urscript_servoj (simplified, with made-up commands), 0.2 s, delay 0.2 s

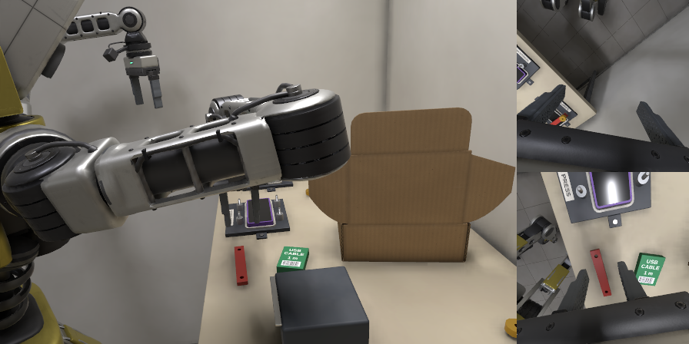R joints 105 48 -101 124 -82 84 20, 354 -160 84, 0 0 -100, 81 -58 0, 45. L joints -24 133 41 98 130 -93 33, 399 285 272, 0 0 -100, 0 100 0, 110. Torso joints 361. Base. Camera -22 -695 423, 58 73 -35, 76 -65 -9
right: servoj([1.8411, 0.8412, -1.7706, 2.1633, -1.4227, 1.4717, 0.3470])
right: rq_move(150)
left: servoj([-0.4186, 2.3270, 0.7225, 1.7075, 2.2659, -1.6179, 0.5828])
left: rq_move(0)
set_torso([0.361])
set_base([0.000, 0.000, 0.0000])

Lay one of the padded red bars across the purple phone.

right: servoj([1.8109, 0.9829, -1.8055, 2.3162, -1.4922, 1.4594, 0.3458])
left: servoj([-0.4183, 2.3271, 0.7223, 1.7083, 2.2651, -1.6177, 0.5833])
set_base([0.000, 0.000, -0.0003])
